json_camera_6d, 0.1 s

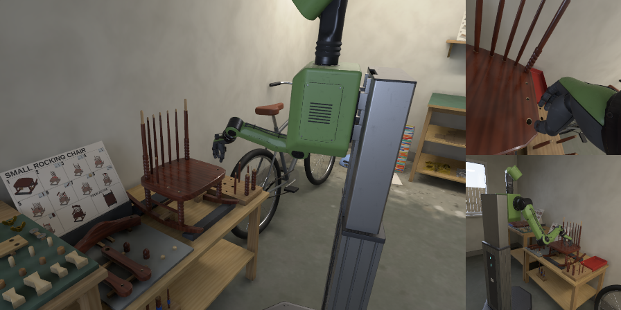R -66 13 1519, -7 90 44, -45 -42 79, 29, tips 15 25 124, 24 69 125, 7 69 125, -10 40 66. Base. Camera 838, 3 -92 -39
{"arm": {"position": [-0.066, 0.013, 1.519], "rotation": [-0.891, 0.141, -0.431, -0.448, -0.421, 0.789], "gripper": 0.029, "thumb": [0.015, 0.025, 0.124], "index": [0.024, 0.069, 0.125], "middle": [0.007, 0.069, 0.125], "ring": [-0.010, 0.040, 0.066]}, "base": [0.000, 0.000, 0.000]}

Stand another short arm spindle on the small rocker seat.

{"arm": {"position": [-0.027, 0.029, 1.552], "rotation": [-0.929, 0.122, -0.349, -0.366, -0.439, 0.820], "gripper": 0.029, "thumb": [0.015, 0.025, 0.124], "index": [0.024, 0.069, 0.125], "middle": [0.007, 0.069, 0.125], "ring": [-0.010, 0.040, 0.066]}, "base": [0.000, 0.000, 0.000]}
